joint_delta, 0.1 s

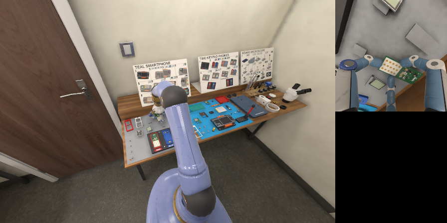R joints 0 42 -2 82 1 57 -7, 598 -8 6, -1 -1 -100, 100 10 -1, 43, tips 0 -29 133, 25 15 133, -26 15 133. Torso joints 382. Base. Camera 18 124 648, 69 -23 -69, -32 -95 0

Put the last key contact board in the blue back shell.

R500501500500500500500483t500506498i494497498m506497498
